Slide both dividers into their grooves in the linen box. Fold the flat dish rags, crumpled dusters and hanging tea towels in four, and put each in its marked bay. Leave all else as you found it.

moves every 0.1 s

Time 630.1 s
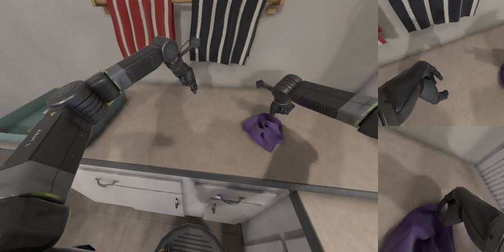C544 R605606373500600499578500563000t517540622i519554624m507545563r490543556l478542551e613549283 L508577389541589481485486402019t515477624i515430625m507456575r490460566l479461560e429551319 E508542

R497470495 L496499492502503501500t500501500i500499500
R496465494500498500500 L495498489503504501500
R495464493500497500500i501484493 L494498488504505501500
R494465493500496500500t501516494e501482494 L492499486504506502500
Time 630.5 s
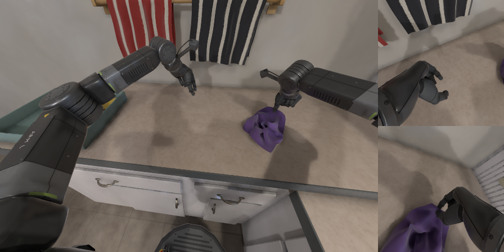C544 R604595372500600499576501565000t517540623i519555624m507545563r490543556l478542551e614544281 L506577386539591482480489403020t515478624i515429625m507456575r490460566l479461560e425551319 E508542

R492466492500495500500i500484493e501482494 L491499485505508503500
R491466490500494500500 L488499482506510504500
R488466488500493500500t501516494 L486498480507511504500
R485466487500492500500i502483493 L484499477507512504500
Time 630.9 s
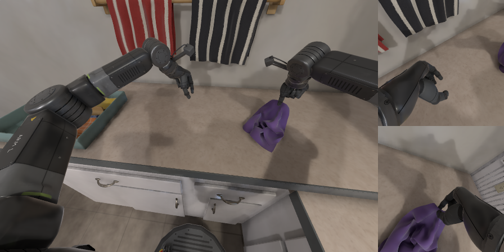C544 R600581368500600499570501571000t514541623i516555624m507545563r490543556l478542551e615538278 L501577378531594486467497406020t515478624i515429625m507456575r490460566l479461560e418552316 E508542

R483467486500491500500 L484499476508514504500
R482468486500491500500t503516493 L484499475508515504500
R481469486500490500500t503517493i503482492 L485498475508515504500e476501488
R480471486500490501500 L488499475508514503500
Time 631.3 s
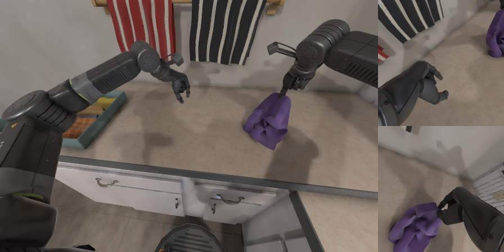C544 R593569363500600500560500580000t515541623i520554625m507545563r490543556l478542551e617534275 L495577370524597491450505414020t515478624i515429625m507456575r490460566l479461560e408554313 E508542

R480472487500490501500t503517493 L491499475507514502500
R479475487499490500500 L493500475506514501500
R479475489500489500500 L495499477506513500500
R477477489500489500500i496488494 L496500478506512499500
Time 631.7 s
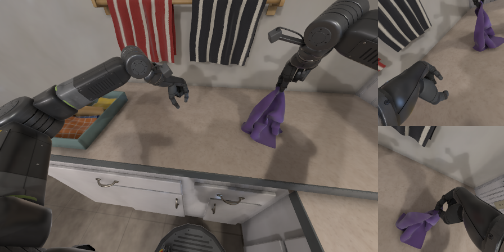C544 R585560359500600500549501587000t511546621i524550623m507545563r490543556l478542551e617530273 L493577361521598496435511425020t515478624i515429625m507456575r490460566l479461560e401556308 E508542

R475477489500488500500 L497501478505512499500
R473478489500488500500i496488494e494488500 L498501478505512500500
R471479490500487500500 L497501479505512500500
R470480491500487500500 L497502479505512500500
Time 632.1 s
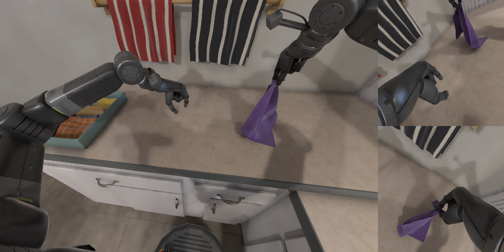C544 R575552355500600499534501594000t508546621i520551624m507545563r490543556l478542551e615526273 L492578353521598500424517437020t515478624i515429625m507456575r490460566l479461560e397558305 E508542

R469481491500487501500i500486493 L497502479504512499500
R469482491500488501500 L498502480504512499500
R471485492500488501500 L498502482504511499500
R476488493500490500500 L498502486503509500500
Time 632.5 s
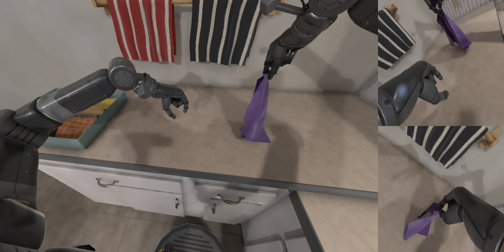C544 R564546352500600499518501598000t508546621i520551624m507545563r490543556l478542551e612524274 L491579346523597502416521450020t515478624i515429625m507456575r490460566l479461560e393560302 E508542

R482491495500492500500 L499501489502506500500e495499496
R490495496 L500500494
Re499497499 L500499496500501500500
hold
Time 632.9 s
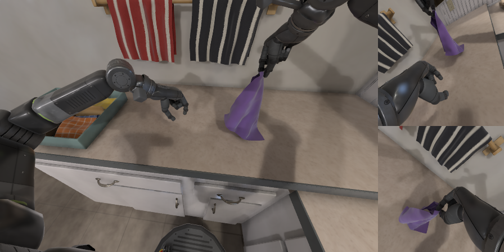C544 R560544351500600499513501599000t508546621i520551624m507545563r490543556l478542551e611522275 L491579344523597502414521454020t515478624i515429625m507456575r490460566l479461560e391560301 E508542

L500499499
R500499499
hold
hold
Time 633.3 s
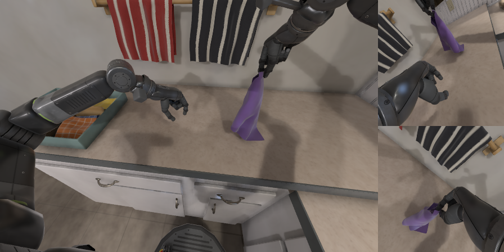C544 R560544351500600499513501599000t508546621i520551624m507545563r490543556l478542551e611522275 L491580344522597502414521454020t515478624i515429625m507456575r490460566l479461560e391560301 E508542

hold
hold
hold
hold
